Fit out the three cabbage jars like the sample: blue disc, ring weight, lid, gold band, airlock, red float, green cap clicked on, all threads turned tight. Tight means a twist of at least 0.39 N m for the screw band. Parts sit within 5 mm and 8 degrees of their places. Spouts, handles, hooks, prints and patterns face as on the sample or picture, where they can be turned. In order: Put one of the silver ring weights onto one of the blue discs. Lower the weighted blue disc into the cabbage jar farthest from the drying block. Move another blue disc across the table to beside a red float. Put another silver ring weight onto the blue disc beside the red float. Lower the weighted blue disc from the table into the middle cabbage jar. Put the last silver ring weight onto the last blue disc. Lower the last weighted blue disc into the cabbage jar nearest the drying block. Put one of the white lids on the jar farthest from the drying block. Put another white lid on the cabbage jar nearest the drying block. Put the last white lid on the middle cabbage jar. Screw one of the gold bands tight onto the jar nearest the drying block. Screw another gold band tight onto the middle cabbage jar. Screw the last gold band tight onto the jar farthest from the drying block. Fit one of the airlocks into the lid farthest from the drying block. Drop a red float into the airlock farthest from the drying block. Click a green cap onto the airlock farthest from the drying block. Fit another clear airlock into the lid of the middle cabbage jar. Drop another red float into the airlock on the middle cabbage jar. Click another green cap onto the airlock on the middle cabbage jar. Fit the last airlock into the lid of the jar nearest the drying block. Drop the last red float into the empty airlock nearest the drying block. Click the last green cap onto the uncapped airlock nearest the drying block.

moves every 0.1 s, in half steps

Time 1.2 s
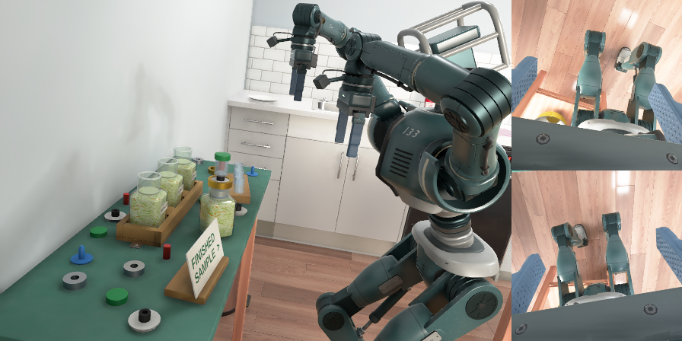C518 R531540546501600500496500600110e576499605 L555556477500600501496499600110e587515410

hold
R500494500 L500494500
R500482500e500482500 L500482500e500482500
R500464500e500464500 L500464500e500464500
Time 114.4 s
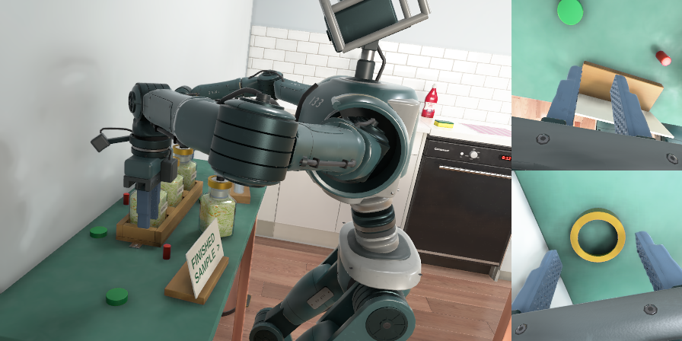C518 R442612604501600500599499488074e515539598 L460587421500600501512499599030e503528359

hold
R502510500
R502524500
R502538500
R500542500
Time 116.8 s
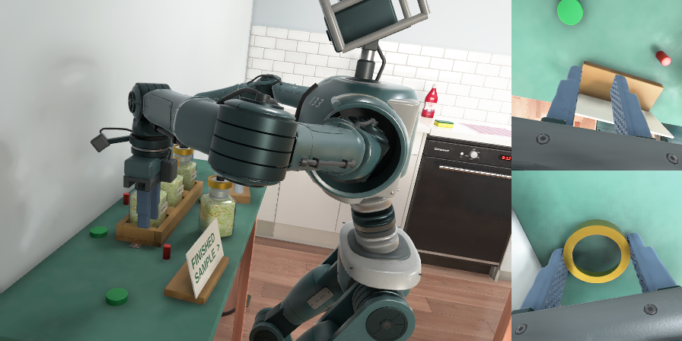C518 R443619604501600500599499488059e514542597 L460587421500600501512499599030e503528359

R501424484500492500500e514458507
R501410464500482500500
R502410444500472500500
R501418428500462500500
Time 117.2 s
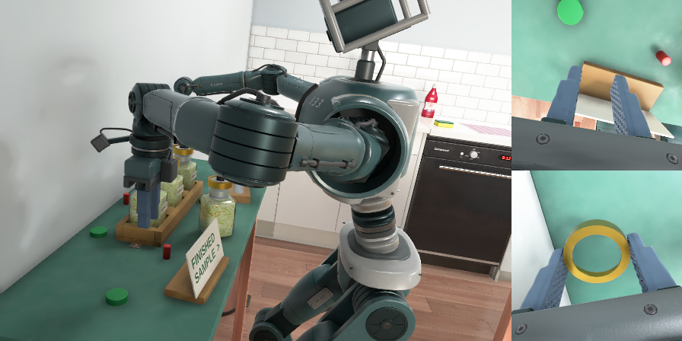C518 R443602597500600500600500500059e517533599 L460587421500600501512499599030e503528359

R502428418500456500500
R503438410500452498500
R503446404500450498500
R504452400498448500500
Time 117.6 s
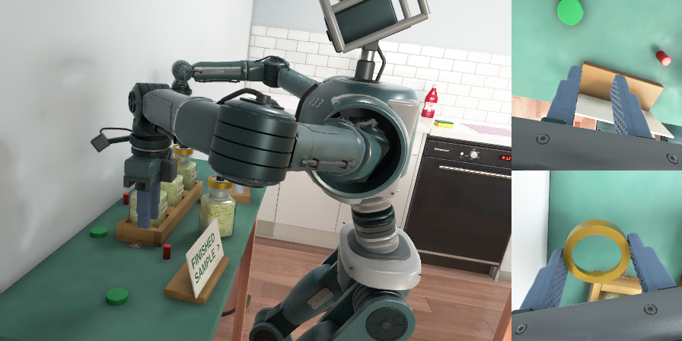C518 R444588579500600501594499533059e517527597 L460587421500600501512499599030e503528359

R502456398498448500500e482472479
R504462396500446500500
R502464394500444500500
R504470394500444500500
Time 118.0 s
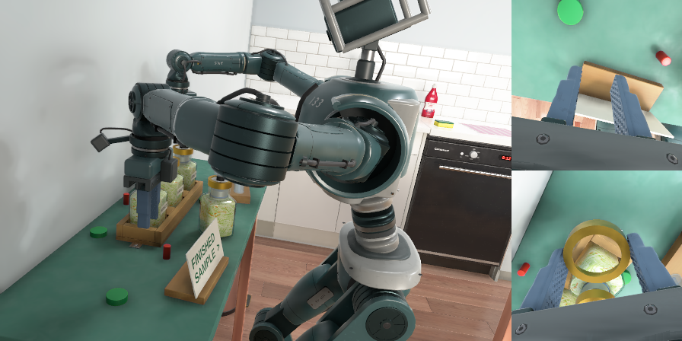C518 R445580557500600501574500567059e512522592 L460587421500600501512499599030e503528359

R502472392498444498500
R502476392500444498500
R502478392500444500500e462480449
R504482390500444500500
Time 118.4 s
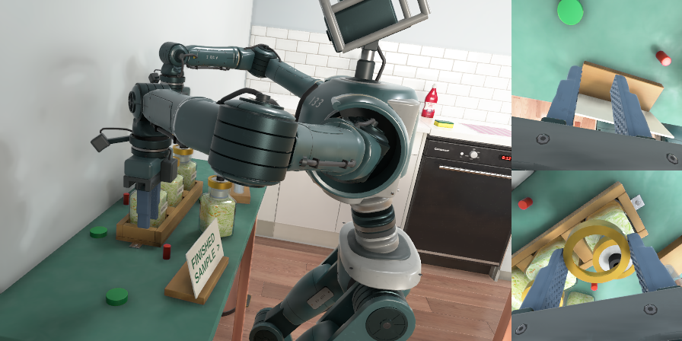C518 R445574535500600501541499591059e504519583 L460587421500600501512499599030e503528359

R504482390498442500500
R502486390498442500500
R502490392500442500500
R504492390500442500500
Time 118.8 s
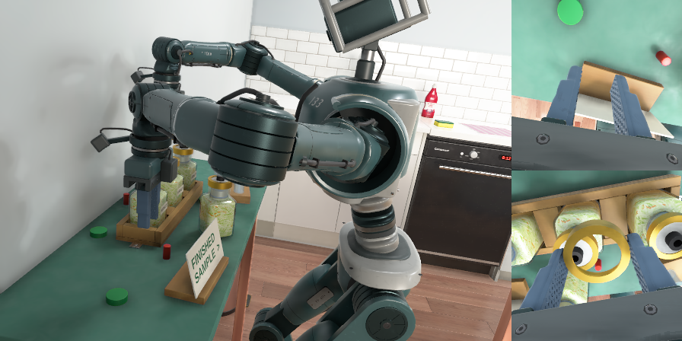C518 R446571512500600500500500600059e495518569 L460587421500600501512499599030e503528359

R505496388500442500500e468496421
R503500388498444500500e470498417
R502504390500444502500
R502510400500448502500
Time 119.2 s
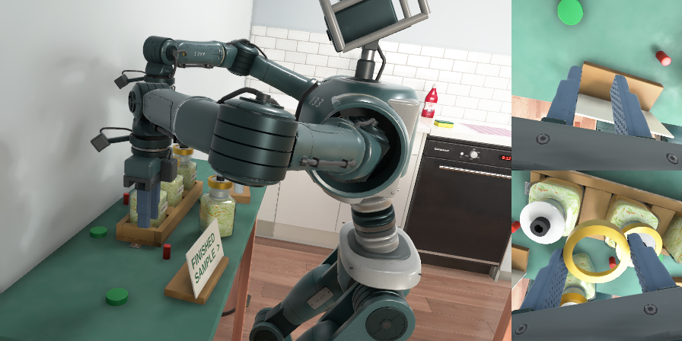C518 R447571489500600500460500592059e489518552 L460587421500600501512499599030e503528359

R503518414500454500500
R502522442498468500500
R500520468498484500500
R499512490500494500500
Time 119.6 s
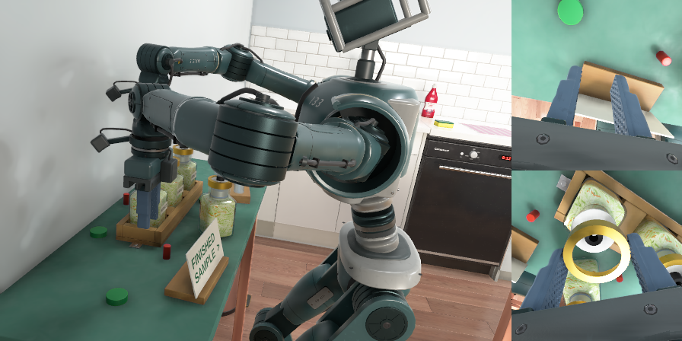C518 R448575476500600500439500579059e486521541 L460587421500600501512499599030e503528359

R500504498500498500500
hold
R500500500
R500502500
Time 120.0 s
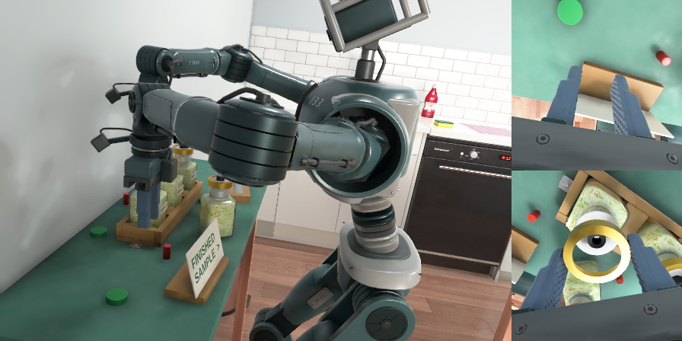C518 R448575475500600500438500579059e486521540 L460587421500600501512499599030e503528359

R500510500
R498518500
R498528500
R498532500
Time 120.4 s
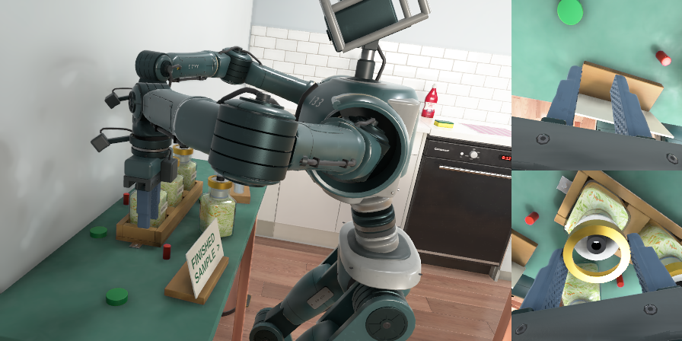C518 R448579475500600500438500579059e486523540 L460587421500600501512499599030e503528359

R500530500
R500526500
R500522500
R500518500500508500500
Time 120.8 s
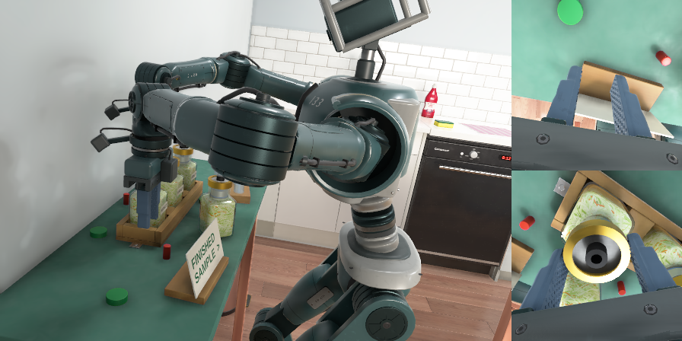C518 R448585475500600500438501579059e485526541 L460587421500600501512499599030e503528359

R500510500500544500500
R500506500500586500500e504486498
R500506500500608500500
R500506500500612500500
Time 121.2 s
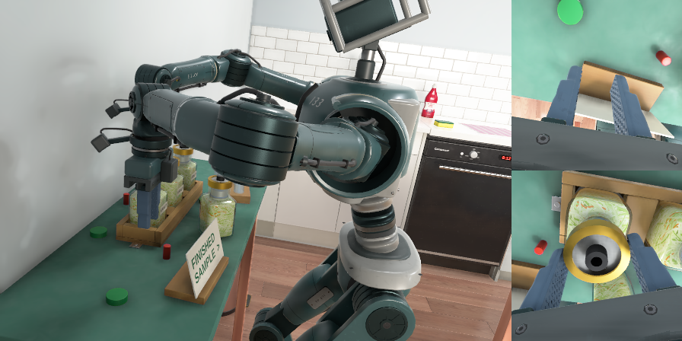C518 R448585475500600500483500599059e485524540 L460587421500600501512499599030e503528359

R500506500498614500500
R500506500498614500500
R500506500500614500500
R500506498498614500500
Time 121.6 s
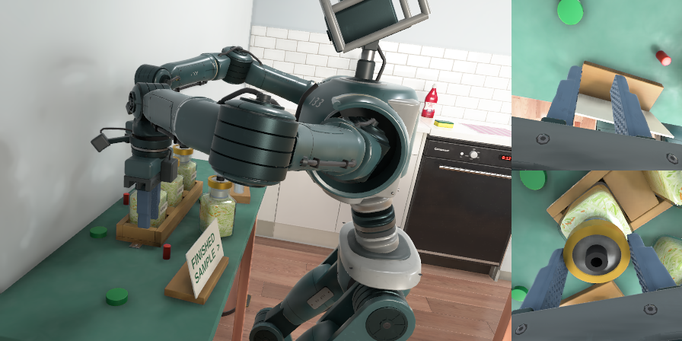C518 R448585475500600500559499580059e486522539 L460587421500600501512499599030e503528359

R500506498498614502500e504482496
R500506498500614502500
R500506500498612502500
R500506500498612502500
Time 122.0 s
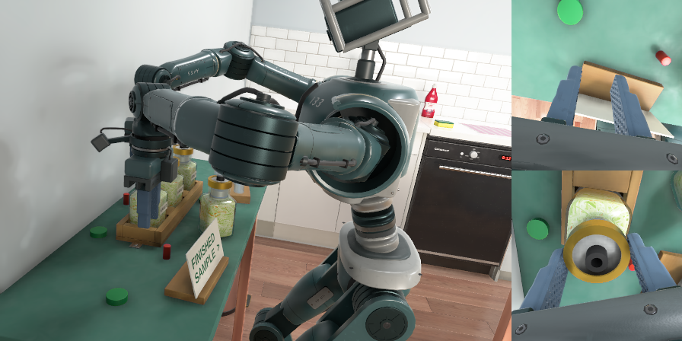C518 R448585475501600500599499513059e487518538 L460587421500600501512499599030e503528359

R498506500500614502500
R498504498500614502500e507478488
R498504500500614502500
R498504500500614502500
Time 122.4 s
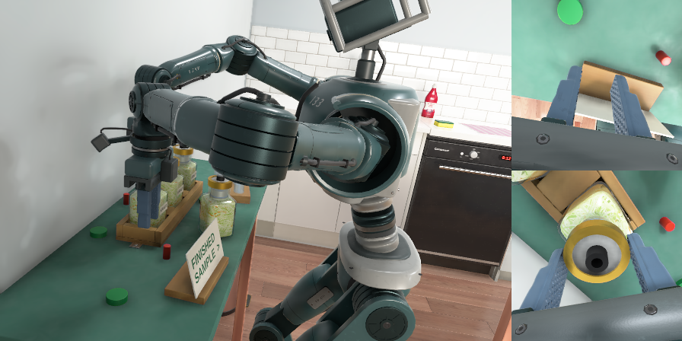C518 R448586475501600500578499438059e488515537 L460587421500600501512499599030e503528359

R498504500500614500500
R498504500500612500500e509478485
R498504500500614500500
R498504500500614500500
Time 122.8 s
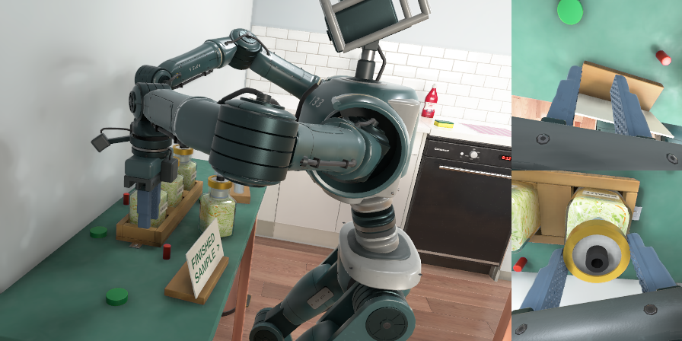C518 R448586475501600500510500400059e490510534 L460587421500600501512499599030e503528359

R498504500500614500500
R498504500500612500500
R498504500500614500500
R498504500500614500500
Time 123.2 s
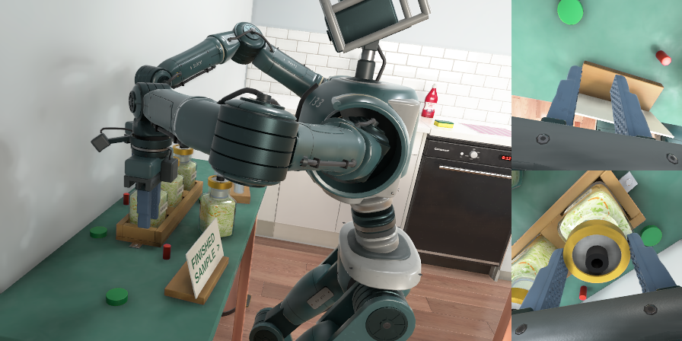C518 R448586475500600500435500424059e492506531 L460587421500600501512499599030e503528359

R498504500500614500500e507490490
R498504500500614500500e500500500
R498504500500614500500
R498504500498606500500
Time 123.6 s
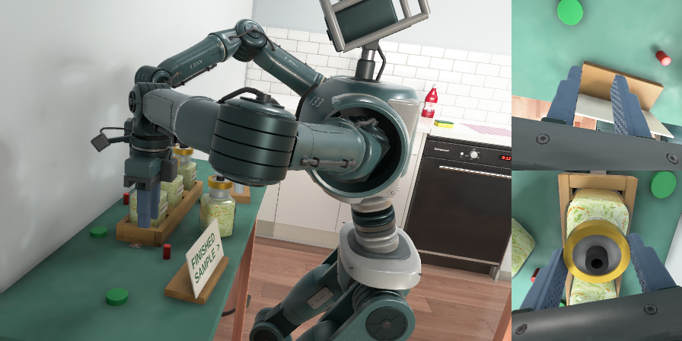C518 R448586475501600500400501494059e493505529 L460587421500600501512499599030e503528359

R498502500500568500500
R498502500500528500500
hold
hold
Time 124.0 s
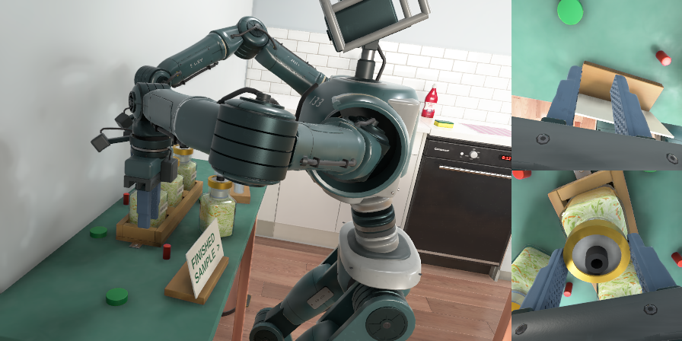C518 R448586475501600500403501524059e494503528 L460587421500600501512499599030e503528359

R500502500500500502510
hold
R500502500500500500500
hold
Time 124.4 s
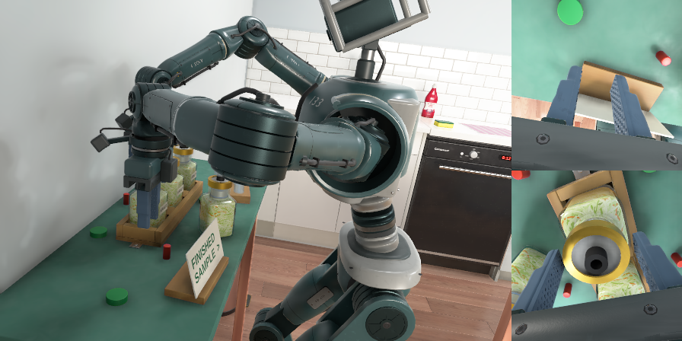C518 R448587475500600500403500524069e494503528 L460587421500600501512499599030e503528359

R500500500500494500500
R500500500500456500500
R500500500500414500500
R500500500500394500500
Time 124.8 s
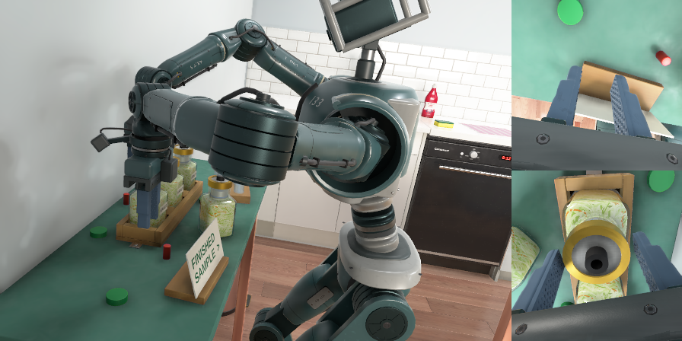C518 R448586475500600500401500485069e493505530 L460587421500600501512499599030e503528359

R500500500502390500500
R500500500502388500500
R500500500500388500500
R498500500500388500500
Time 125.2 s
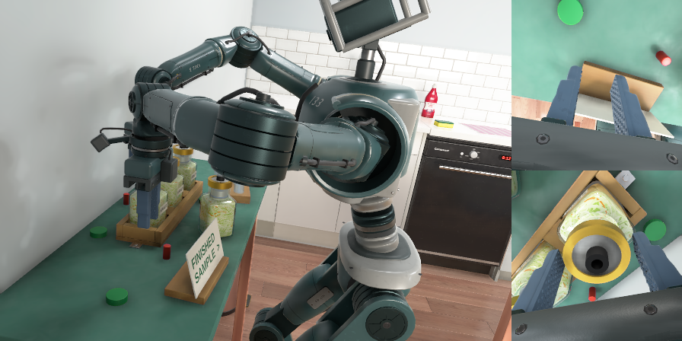C518 R448586475500600500442500418069e490510534 L460587421500600501512499599030e503528359

R500500500500390500500
R500502500500390500500
R500500500500388500500
R500500500502388500500
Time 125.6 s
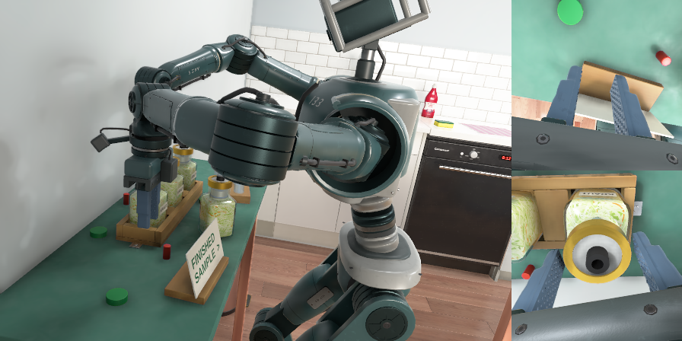C518 R448586475500600500518500402069e488514537 L460587421500600501512499599030e503528359

R500500500502390500500
R500502500500390500500
R500500500500388500500e497512508
R500500500500388500500
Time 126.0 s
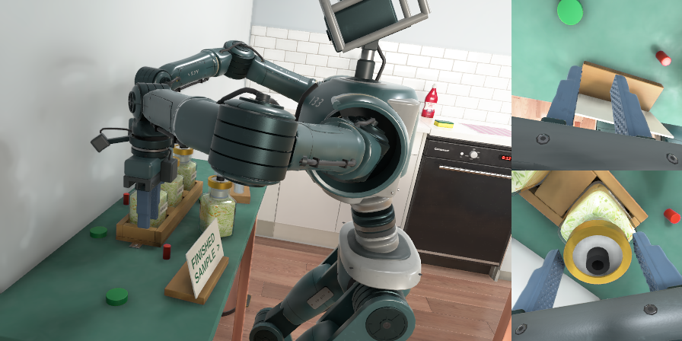C518 R448586475500600500583500444069e487518538 L460587421500600501512499599030e503528359

R500500500500388500500
R500502500500390500500
R500500500500388500500
R500500500500388500500
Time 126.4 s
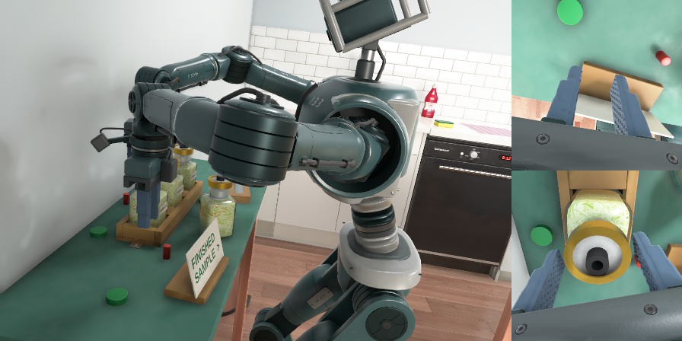C518 R448586475500600500598500521069e486522540 L460587421500600501512499599030e503528359

R500500500500388500500
R500500500502390500500
R500502500502390500500e500504500
R500500500500388500500
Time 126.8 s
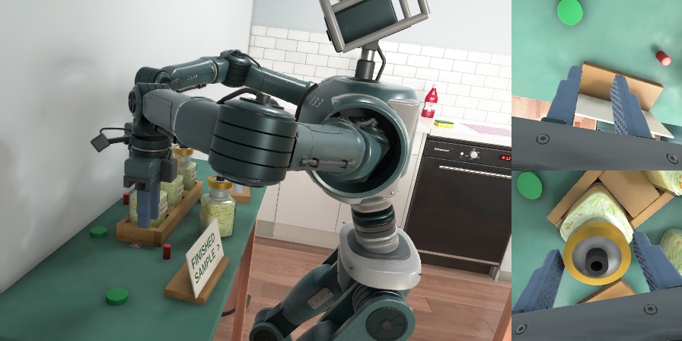C518 R448587475500600500554500584069e485524540 L460587421500600501512499599030e503528359

R500500500500388500500
R500500500500388500500
R500500500502388500500
R500500500502390500500
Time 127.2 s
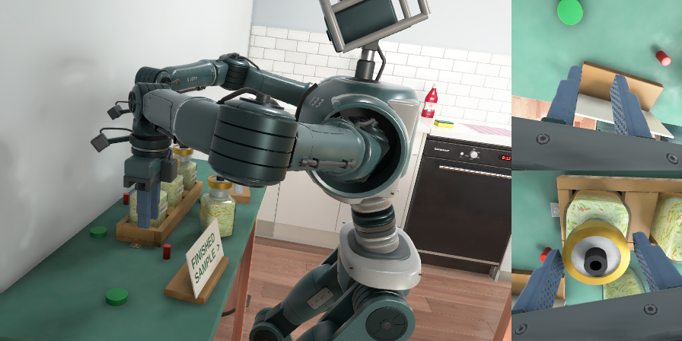C518 R448586475500600500477500597069e485527541 L460587421500600501512499599030e503528359

R500500500500396500500
R500502500500434500500
R500500500500474500500
hold
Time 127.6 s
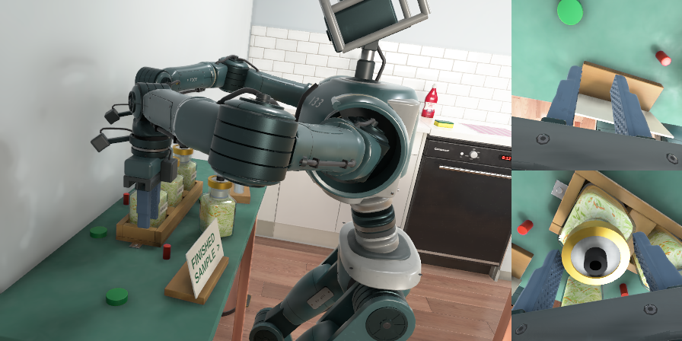C518 R448586475500600500441500580069e485528541 L460587421500600501512499599030e503528359

R500500500500500500460
R500500500500500500460
R500500500500500500460
R500500500500500500490
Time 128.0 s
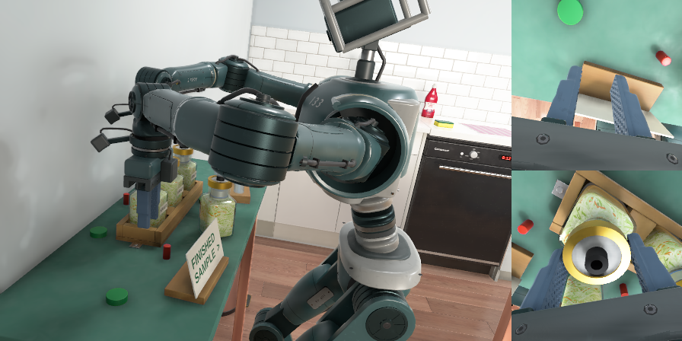C518 R448586475500600500441500580059e485528541 L460587421500600501512499599030e503528359

R500500500500508500490
R500500500500544500490
R500500500500584500500
R500500500500604500500
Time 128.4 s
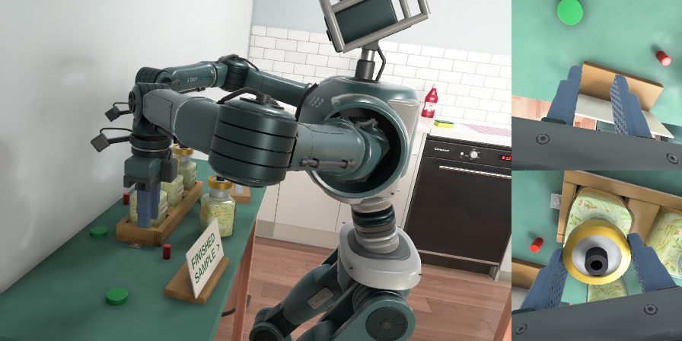C518 R448587475500600500476500597059e485528541 L460587421500600501512499599030e503528359

R500500500500608500500e502486496
R500500500500610500500
R500500500498610500500
R500500500498610500500
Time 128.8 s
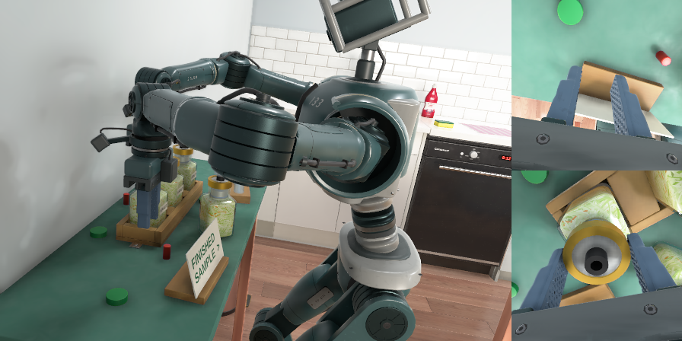C518 R448587475500600500551500586059e485525540 L460587421500600501512499599030e503528359

R500500500498610500500e504482498
R498500500498608500500
R498500500498608502500
R500500500500610502500
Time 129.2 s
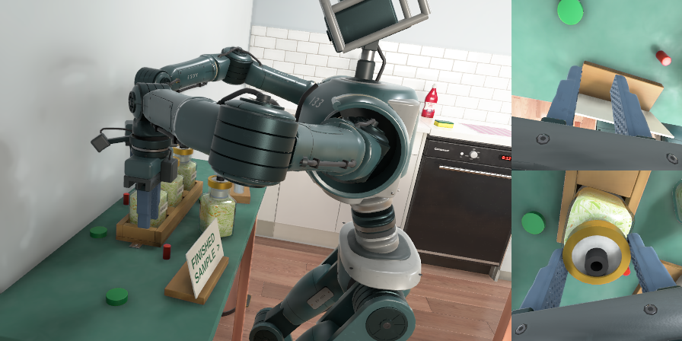C518 R448587475501600500597499525059e486522539 L460587421500600501512499599030e503528359

R498500500500610502500
R498500500500610502500
R498500500500610502500
R498500500500612502500
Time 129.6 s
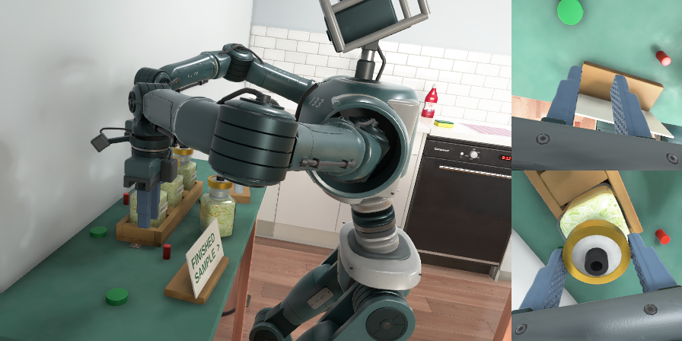C518 R448587475501600500588499453059e486520539 L460587421500600501512499599030e503528359

R500500500500610502500e506478494
R500500502500576500500
R500500502500538500500
hold
